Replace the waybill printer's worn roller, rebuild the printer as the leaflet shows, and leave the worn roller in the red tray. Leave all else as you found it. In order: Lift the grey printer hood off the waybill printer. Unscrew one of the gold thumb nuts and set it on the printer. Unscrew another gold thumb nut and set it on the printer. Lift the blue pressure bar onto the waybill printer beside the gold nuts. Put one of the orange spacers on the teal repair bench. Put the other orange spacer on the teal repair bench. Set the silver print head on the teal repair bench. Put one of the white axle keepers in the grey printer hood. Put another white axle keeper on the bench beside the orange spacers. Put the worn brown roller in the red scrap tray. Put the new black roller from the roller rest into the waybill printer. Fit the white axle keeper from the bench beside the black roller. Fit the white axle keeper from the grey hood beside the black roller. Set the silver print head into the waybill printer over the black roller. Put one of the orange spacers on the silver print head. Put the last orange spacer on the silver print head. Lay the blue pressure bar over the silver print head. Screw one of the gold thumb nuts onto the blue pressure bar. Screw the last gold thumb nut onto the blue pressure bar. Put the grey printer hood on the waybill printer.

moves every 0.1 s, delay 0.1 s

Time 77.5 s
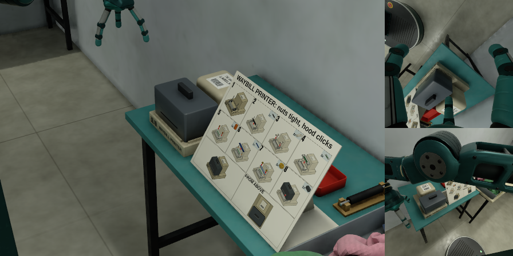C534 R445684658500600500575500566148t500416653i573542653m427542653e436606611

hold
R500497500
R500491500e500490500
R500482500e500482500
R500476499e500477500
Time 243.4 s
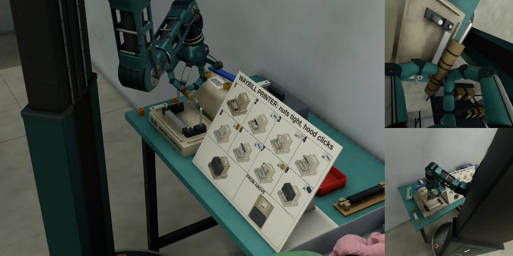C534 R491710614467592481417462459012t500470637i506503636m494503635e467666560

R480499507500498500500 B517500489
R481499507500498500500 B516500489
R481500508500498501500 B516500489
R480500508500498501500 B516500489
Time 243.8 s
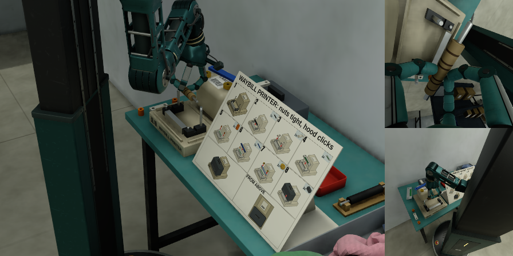C534 R491710614467592482417462459012t500470637i506503636m494503635e473666557

R481499507500498500500 B516500490
R481499507500498500500 B515500490
R482500507500498500500 B515500490
R483500506500498500500 B514500491
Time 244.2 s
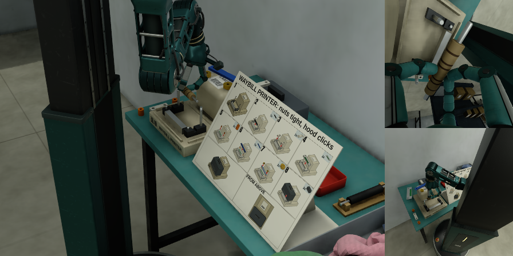C534 R491710614466592481417462459012t500470637i506503636m494503635e479666556

R484499505 B513500492
R485499505500499501500 B512500492
R486500505500498501500 B511500492
R488500505500498500500 B509500493
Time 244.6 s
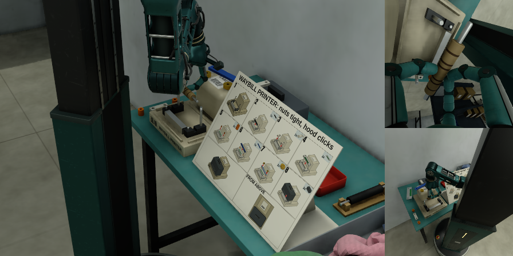C534 R491710614466592481417461459012t500470637i506503636m494503635e484666555

R489500504 B508500495
R490499504501499500500 B507500496
R492499503 B506500496
R494499502500499500500 B505500497
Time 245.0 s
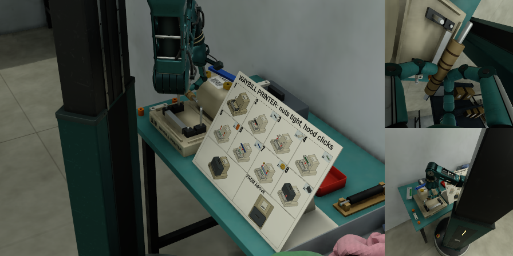C534 R491710614466592482417462459012t500470637i506503636m494503635e487665554

R496500501
R497500501500499500500 B501500499
hold
R498499501
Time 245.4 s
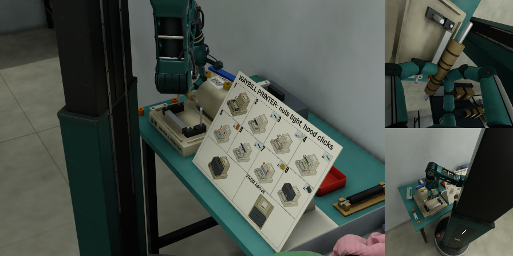C534 R491710614466592481418462458012t500470637i506503636m494503635e488665554

hold
hold
R501499500
R506497502
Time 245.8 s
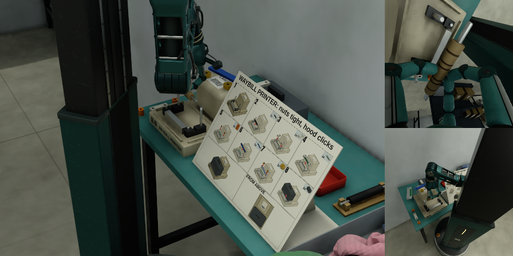C534 R490710614467592481418462458012t500470637i506503636m494503635e488665554

R513493504500501500500
R526489506500502499500
R537485509500504498500
R546484509500508497500
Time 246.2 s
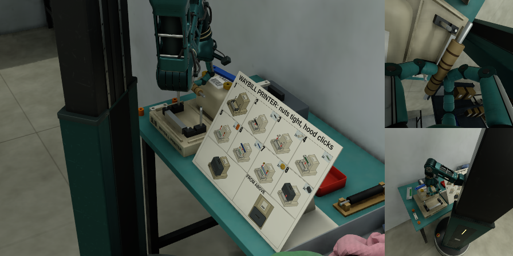C534 R499706617467593482416462460012t500470637i506503636m494503635e490665557

R551486508499511495500
R553489505499514493500
R553492502499518491500
R553497498499524490500
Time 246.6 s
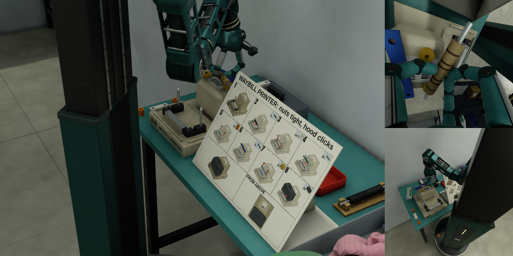C534 R521701619471595487408469477012t500470637i506503636m494503635e496663565

R551501495499527489500
R548504491499529489500
R543507489499530490500
R538509487500530491500
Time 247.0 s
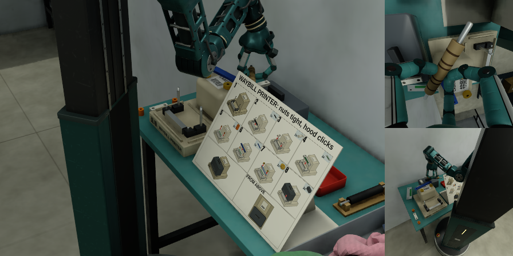C534 R541701617480598494403481512012t500470637i506503636m494503635e503661569

R534510486500531491500
R531511484500531492500
R528512483501531493500
R527512482502531494500
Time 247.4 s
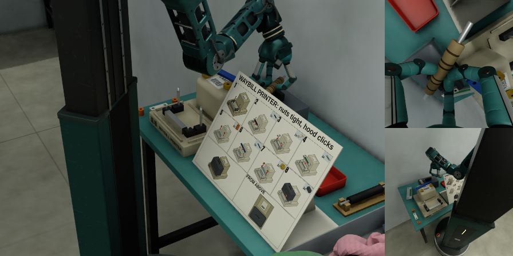C534 R557706611491600501417492555012t500470637i506503636m494503635e508659569

R525512482502531495500
R523513481503531496500
R521514480503531496500
R520513480503531497500
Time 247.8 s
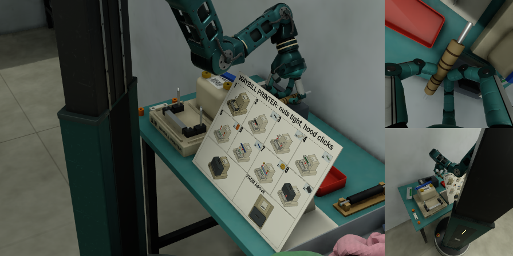C534 R569712602502600507456494590012t500470637i506503636m494503635e513658569

R519513479504531498500
R517514479504531498500
R517514478505531498500
R516513478505531499500
